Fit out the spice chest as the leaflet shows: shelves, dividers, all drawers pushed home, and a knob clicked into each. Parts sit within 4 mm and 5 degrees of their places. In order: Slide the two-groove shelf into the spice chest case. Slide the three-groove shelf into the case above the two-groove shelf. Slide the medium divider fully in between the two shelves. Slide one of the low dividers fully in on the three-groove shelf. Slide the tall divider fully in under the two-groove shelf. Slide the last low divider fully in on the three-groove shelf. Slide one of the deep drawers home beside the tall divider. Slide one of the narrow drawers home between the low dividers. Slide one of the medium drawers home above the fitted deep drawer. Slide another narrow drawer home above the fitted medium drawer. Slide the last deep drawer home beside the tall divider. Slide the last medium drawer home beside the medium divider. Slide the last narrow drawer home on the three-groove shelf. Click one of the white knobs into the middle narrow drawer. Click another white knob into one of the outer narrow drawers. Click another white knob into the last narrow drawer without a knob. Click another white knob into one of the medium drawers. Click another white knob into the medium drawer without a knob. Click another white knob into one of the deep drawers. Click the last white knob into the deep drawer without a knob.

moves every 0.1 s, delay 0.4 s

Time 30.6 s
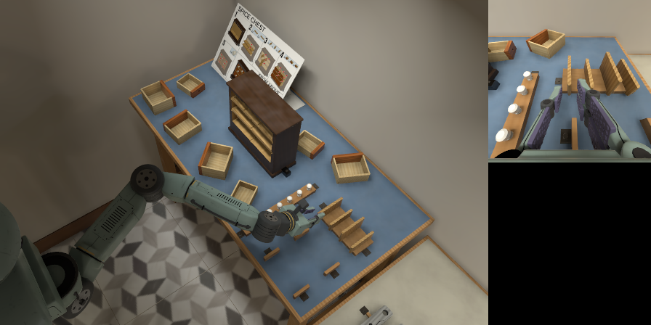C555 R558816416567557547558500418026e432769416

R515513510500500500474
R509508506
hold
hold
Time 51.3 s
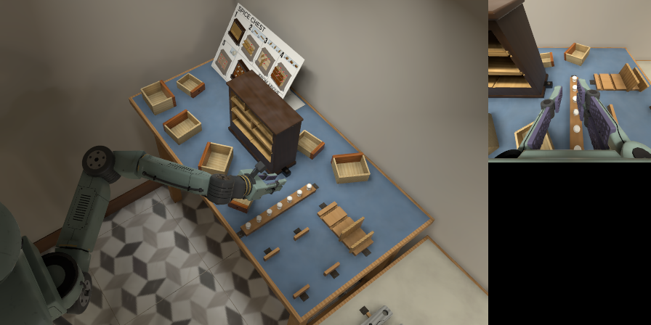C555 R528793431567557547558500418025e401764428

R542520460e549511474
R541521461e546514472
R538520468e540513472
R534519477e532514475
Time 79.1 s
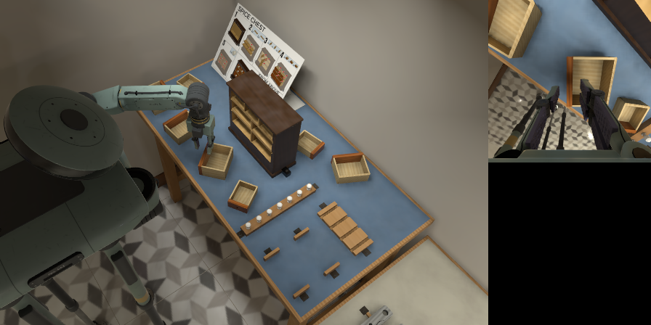C555 R465809482500600500597500474036e376761481

R500518500501500499464e498506500
R500511500
hold
hold
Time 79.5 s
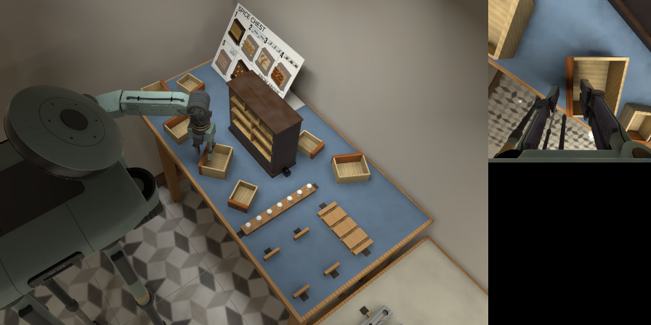C555 R465819482500600500596500474036e376765482

R500500500
hold
hold
hold
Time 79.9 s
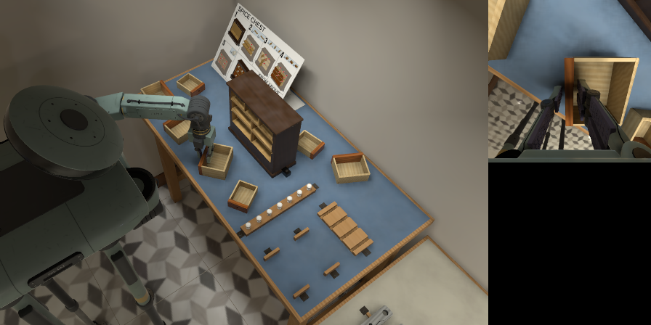C555 R465823482500600500596500474022e375766482

R500498500
R500486500
R500471500
R500460501500499500500e503481496
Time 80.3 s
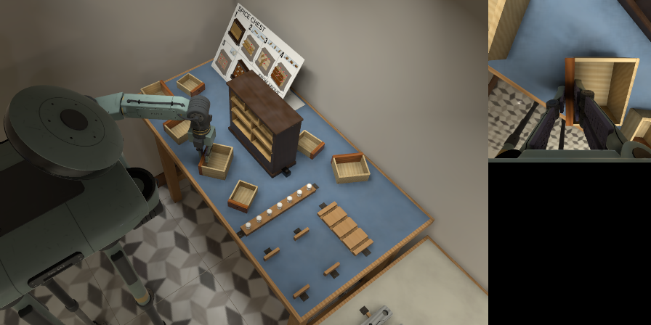C555 R465823482500600501596500474013e375766482

R501458501499497500500e504478495
R503469503500488500500e505479495
R506484504500478500500e506481496
R508496506500470500500e507481496
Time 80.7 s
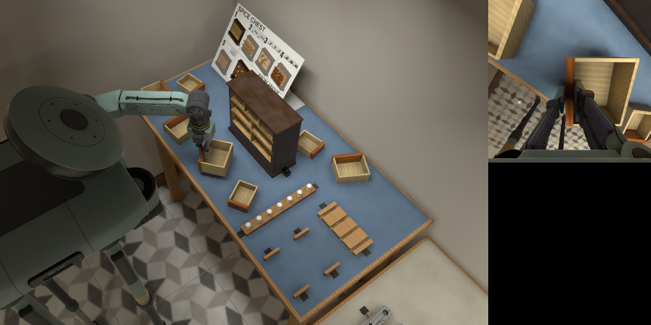C555 R465814482500600501596500474013e375764482

R508501508500465500500e508492501
R508503508500464500500e508501505
R508502508500468499500e507500504
R510501509500474499500e509501506
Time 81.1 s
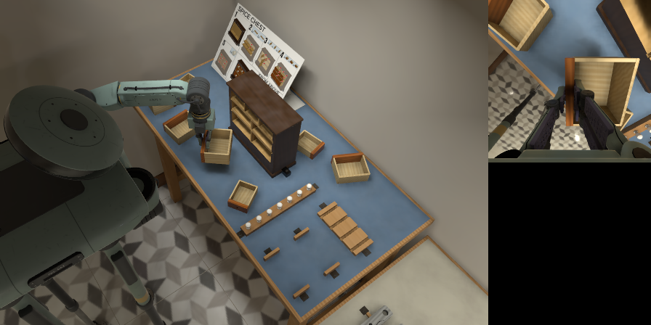C555 R467804483500600500600500496013e377755480

R512501509500480500500e512507510
R516501512500488500500e517507512
R518501513500495500500
R512500508
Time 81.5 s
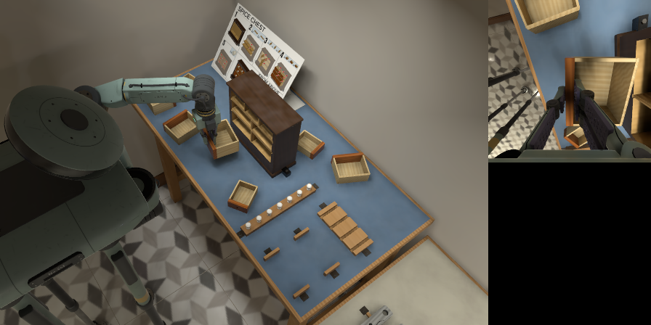C555 R471804487500600500590500544013e381753481

R504499503
hold
hold
hold
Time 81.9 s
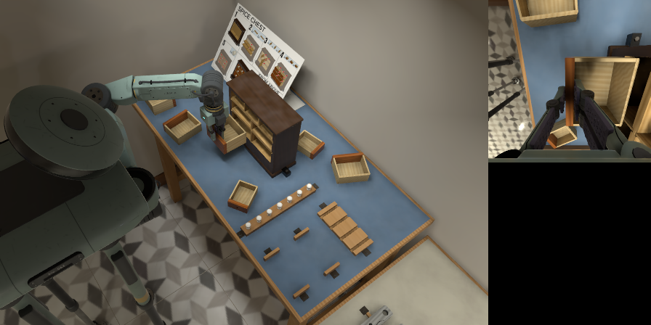C555 R477805491500600499582501557013e387755485

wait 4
R502500501501500500500
R504500502
R506500504
R507500505
